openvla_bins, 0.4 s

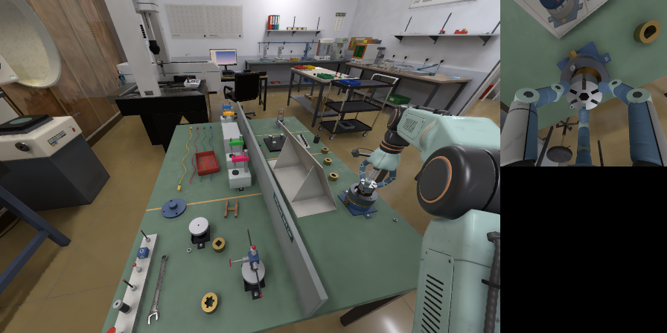R 458 61 641, 0 79 62, 76 -40 51, 47, tips 0 -31 146, 28 16 146, -27 16 146. Base. Camera 571, 0 -79 -62

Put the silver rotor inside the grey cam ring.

128 130 130 127 128 128 58 128 128 128 128 128 128 128 128 128 128 128 128
